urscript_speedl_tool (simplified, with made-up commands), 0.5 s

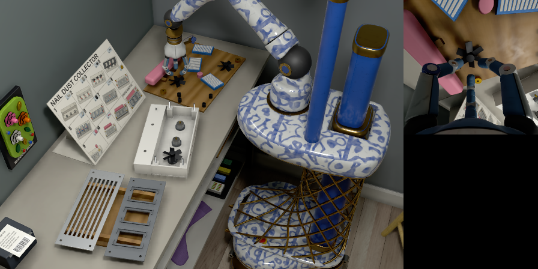R -122 1386 1757, 0 100 2, 10 2 -99, 32, tips 0 -24 146, 21 12 147, -21 12 146. Base. Camera 1462, -1 71 71, 100 1 0

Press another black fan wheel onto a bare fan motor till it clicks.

speedl(in_tool([0.001, -0.002, 0.025, 0.00, 0.00, -0.01]), a=5)
rq_move(197)
set_thumb([0.000, 0.000, 0.000])
set_index([0.000, 0.000, 0.000])
set_middle([0.000, 0.000, 0.000])
set_base([0.000, 0.000, 0.000])
